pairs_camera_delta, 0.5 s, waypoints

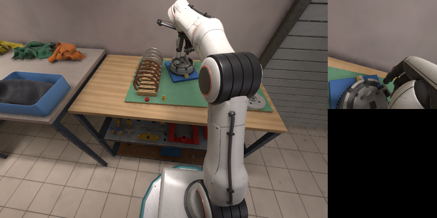R 119 -325 808, 0 62 78, 53 -66 53, 79, tips 21 -2 177, 21 136 178, 9 62 105, -14 57 94, -30 55 84. Base. Head 5 52. Camera 1313, 0 -62 -78

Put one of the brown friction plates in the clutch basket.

position x=-21 y=-17 z=-61 rotation rx=+2.3 ry=-2.6 rz=-11.3 grip=+20 thumb thumb_x=+0 thumb_y=-14 thumb_z=-2 index index_x=+0 index_y=+13 index_z=-2 middle middle_x=+0 middle_y=+0 middle_z=+0 ring ring_x=+0 ring_y=+0 ring_z=+0 little little_x=+0 little_y=+0 little_z=+0 | base forward=+0 left=+0 turn_left=+0.0
